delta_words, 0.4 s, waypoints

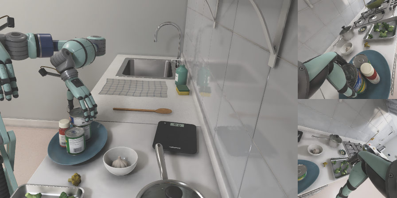R -381 255 619, 0 100 0, 67 0 -74, 96, tips 15 -12 123, 21 106 124, 4 106 125, -13 107 122. L -248 435 819, 0 100 0, -79 0 61, 85, tips 15 1 124, 21 -97 126, 4 -101 125, -12 -101 122. Camera 555, 2 40 91, 100 -4 0

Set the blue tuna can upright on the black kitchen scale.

R away 1 L right 1 down 3 tipaway 0 close 4t500501500i500500500m500509500r500507500
